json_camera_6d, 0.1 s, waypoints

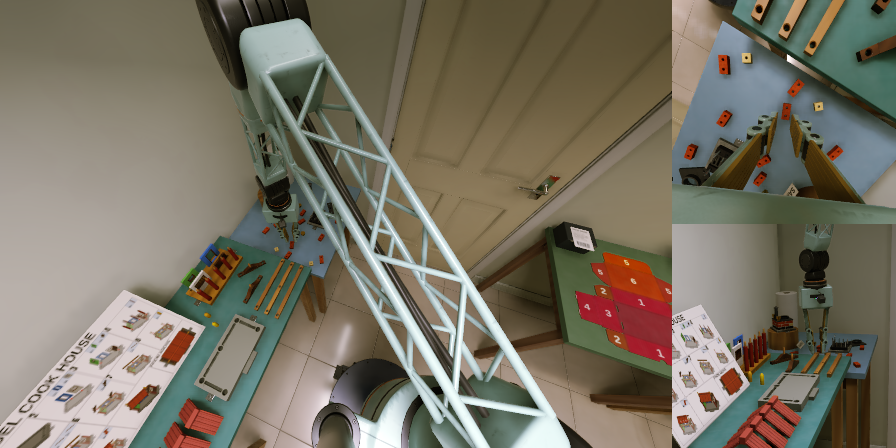R -201 57 1038, 1 57 82, -100 3 -1, 27. Camera 944, 0 -57 -82
{"arm": {"position": [-0.201, 0.057, 1.038], "rotation": [0.031, 0.823, -0.567, -0.999, 0.032, -0.008], "gripper": 0.027}}

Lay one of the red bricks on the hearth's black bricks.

{"arm": {"position": [-0.204, 0.061, 1.042], "rotation": [0.022, 0.818, -0.574, -1.000, 0.019, -0.011], "gripper": 0.027}}
